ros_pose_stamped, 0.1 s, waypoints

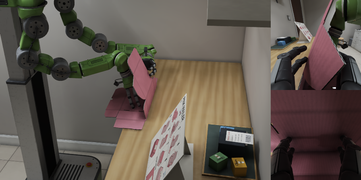R 521 -15 882, 39 0 -92, 1 100 0, 126, tips 18 -75 147, 18 75 146, -18 73 147, -18 -74 147. L 540 95 992, 5 -100 -7, -100 -4 -8, 49, tips 18 33 147, 18 -33 147, -18 -31 146, -18 33 147. Base. Camera 863 -1796 1931, -17 86 -48, 98 18 -3
right_pose: {position: {x: 0.5212, y: -0.0151, z: 0.8820}, orientation: {x: 0.003, y: 0.980, z: 0.000, w: 0.199}}
right_gripper: {position: 0.1261}
right_thumb: {thumb_x: 0.0175, thumb_y: -0.0746, thumb_z: 0.1466}
right_index: {index_x: 0.0184, index_y: 0.0746, index_z: 0.1460}
right_middle: {middle_x: -0.0184, middle_y: 0.0732, middle_z: 0.1469}
right_ring: {ring_x: -0.0184, ring_y: -0.0735, ring_z: 0.1469}
left_pose: {position: {x: 0.5396, y: 0.0954, z: 0.9916}, orientation: {x: 0.508, y: -0.526, z: 0.514, w: 0.449}}
left_gripper: {position: 0.0493}
left_thumb: {thumb_x: 0.0184, thumb_y: 0.0327, thumb_z: 0.1466}
left_index: {index_x: 0.0184, index_y: -0.0326, index_z: 0.1466}
left_middle: {middle_x: -0.0184, middle_y: -0.0310, middle_z: 0.1463}
left_ring: {ring_x: -0.0184, ring_y: 0.0327, ring_z: 0.1469}
base: {forward: 0.0000, left: 0.0000, turn_left: 0.000}

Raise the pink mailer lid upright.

right_pose: {position: {x: 0.5187, y: -0.0169, z: 0.8723}, orientation: {x: -0.001, y: 0.957, z: 0.003, w: 0.291}}
right_gripper: {position: 0.1186}
right_thumb: {thumb_x: 0.0176, thumb_y: -0.0692, thumb_z: 0.1486}
right_index: {index_x: 0.0184, index_y: 0.0695, index_z: 0.1480}
right_middle: {middle_x: -0.0184, middle_y: 0.0733, middle_z: 0.1469}
right_ring: {ring_x: -0.0184, ring_y: -0.0740, ring_z: 0.1468}
left_pose: {position: {x: 0.5194, y: 0.0963, z: 0.9724}, orientation: {x: 0.466, y: -0.581, z: 0.527, w: 0.409}}
left_gripper: {position: 0.0490}
left_thumb: {thumb_x: 0.0184, thumb_y: 0.0340, thumb_z: 0.1460}
left_index: {index_x: 0.0184, index_y: -0.0326, index_z: 0.1465}
left_middle: {middle_x: -0.0184, middle_y: -0.0291, middle_z: 0.1463}
left_ring: {ring_x: -0.0184, ring_y: 0.0329, ring_z: 0.1470}
base: {forward: -0.0001, left: 0.0000, turn_left: 0.000}
